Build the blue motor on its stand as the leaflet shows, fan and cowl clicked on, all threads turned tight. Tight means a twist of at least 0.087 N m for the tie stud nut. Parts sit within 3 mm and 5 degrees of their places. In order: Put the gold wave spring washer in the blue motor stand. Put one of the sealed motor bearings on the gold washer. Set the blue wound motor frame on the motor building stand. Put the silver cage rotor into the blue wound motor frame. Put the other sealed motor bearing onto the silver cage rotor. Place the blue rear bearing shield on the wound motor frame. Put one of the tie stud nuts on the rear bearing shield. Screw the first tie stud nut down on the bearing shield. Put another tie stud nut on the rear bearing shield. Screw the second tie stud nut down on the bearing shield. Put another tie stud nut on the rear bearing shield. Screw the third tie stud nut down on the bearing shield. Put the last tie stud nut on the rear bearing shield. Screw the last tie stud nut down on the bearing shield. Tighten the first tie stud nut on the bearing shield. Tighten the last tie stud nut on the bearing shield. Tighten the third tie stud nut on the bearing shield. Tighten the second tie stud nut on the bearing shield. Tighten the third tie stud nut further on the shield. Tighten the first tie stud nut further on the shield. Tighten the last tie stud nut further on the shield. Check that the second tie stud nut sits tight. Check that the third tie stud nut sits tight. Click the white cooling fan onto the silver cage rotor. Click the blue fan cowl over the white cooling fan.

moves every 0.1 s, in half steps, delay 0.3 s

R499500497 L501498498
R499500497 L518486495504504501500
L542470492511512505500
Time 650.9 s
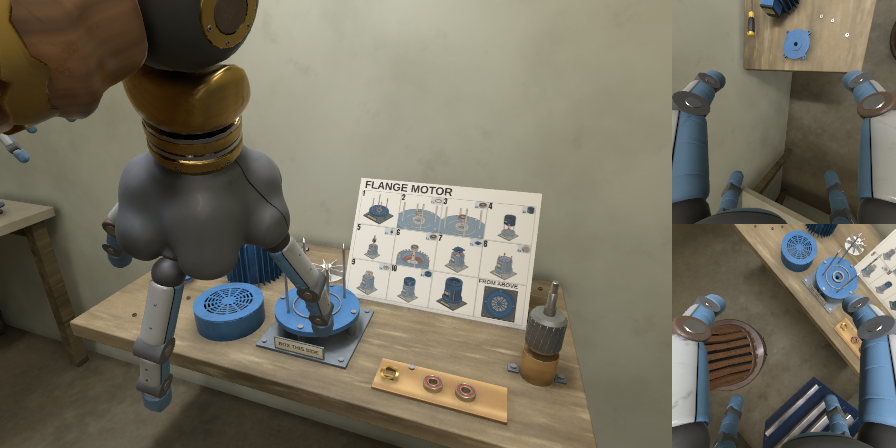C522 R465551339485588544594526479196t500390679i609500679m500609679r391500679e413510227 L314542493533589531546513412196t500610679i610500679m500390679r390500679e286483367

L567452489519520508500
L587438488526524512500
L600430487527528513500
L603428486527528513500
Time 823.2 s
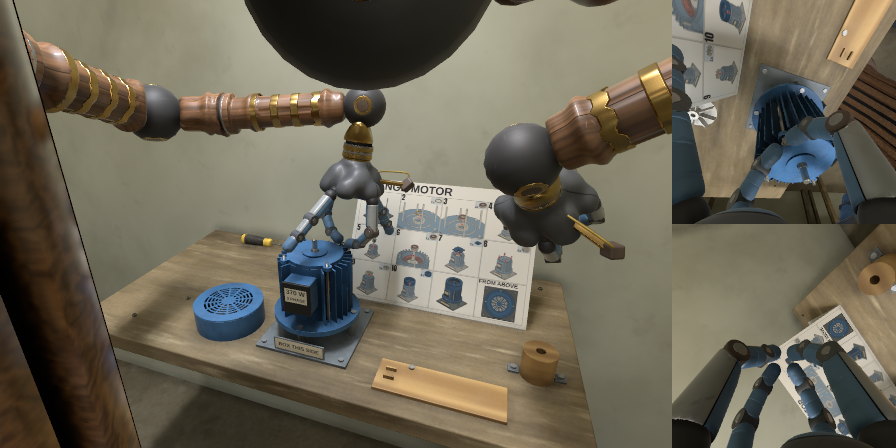C522 R586567406554557562417527548019t500481679i519500678m500519678r480500678e608466305 L499591444484598488567502426013t500516662i646500658m500484663r354500658e405524458

Lt500495500m500506500
L498498499t500499499m500502498
Lt500497497i497500503m500505495r502500502
L497500498500504500500i493500506m500506494r505500504
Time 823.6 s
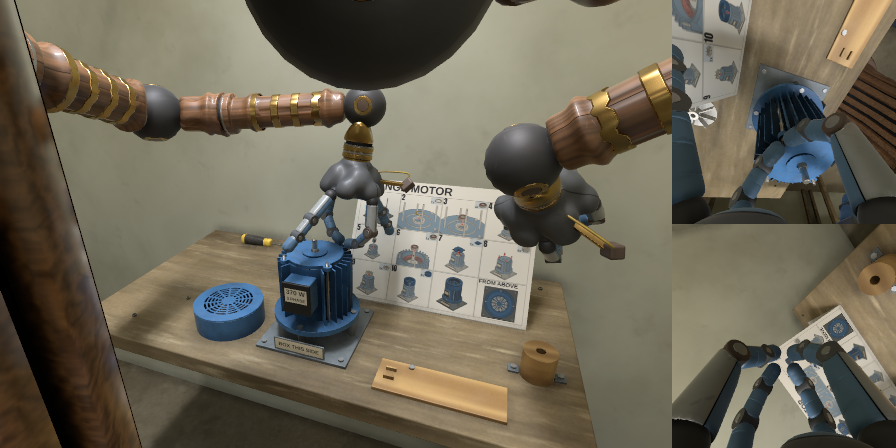C522 R586567406554557562417527548019t500481679i519500678m500519678r480500678e608466305 L499591444484598488567502425005t500513663i646500658m500488664r354500658e405524458

L498500496498538499500t500496497i492500506m500506496r506500505e513486502
L498500496494576498500t500496498i494500505r506500505
L498500496493596496500i493500505r507500505e520470506
L498500496494602494500t500496497i492500505r507500505
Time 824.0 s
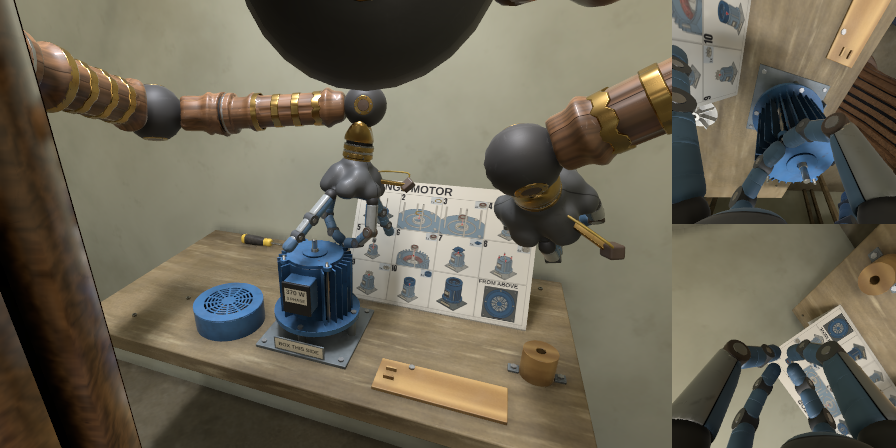C522 R586567406554557562417527548019t500481679i519500678m500519678r480500678e608466305 L499591444484598489563502422004t500512663i641500662m500489662r358500661e405524458

L497500498494602491500t500495497m500507496r507500505e502472508
L496500499492600490500t500495496i492500505m500508495r508500505
L496500499492598487500t500494496i493500504m500509495r508500505
L496500499489596488500t500494495i492500504m500509494r508500505e473486508
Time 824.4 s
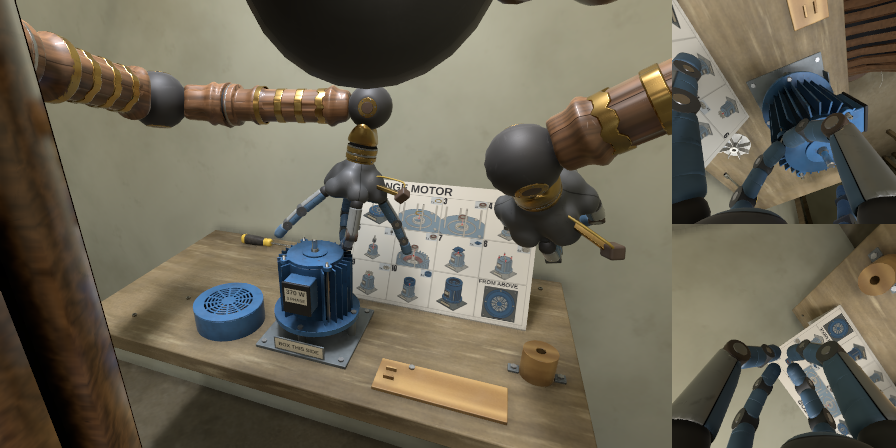C522 R586567406554557562417527548019t500481679i519500678m500519678r480500678e608466305 L499591443482598497495497400004t500512663i632500668m500489663r365500667e408518459

L494500501486592488500i492500504r508500505
L494502501485588490500i493500504r507500504
L496502502484586492500e483496503
L496502502483584493500i496500502m499509494r503500501e494480506
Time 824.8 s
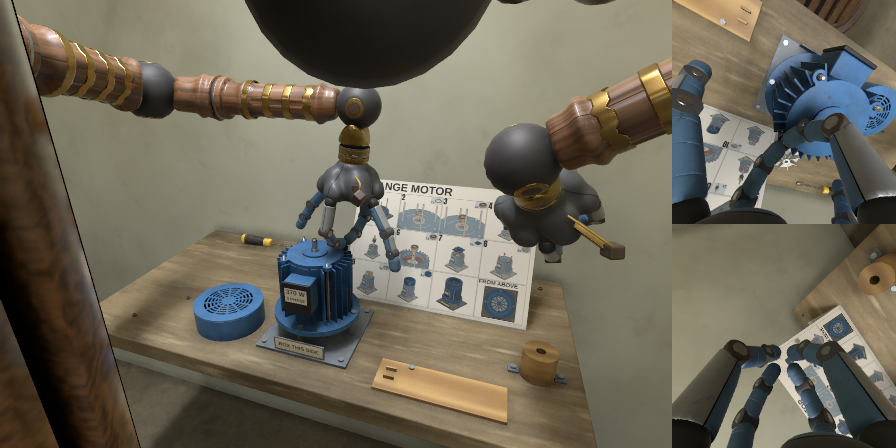C522 R586567406554557562417527548019t500481679i519500678m500519678r480500678e608466305 L499591443490600501429494430003t500512663i623500673m500489663r375500672e404513461

L498500503483584496500e506470506
L498500503485584497500r503500501
L499502502485584497500
L499502502486586500500e528494497
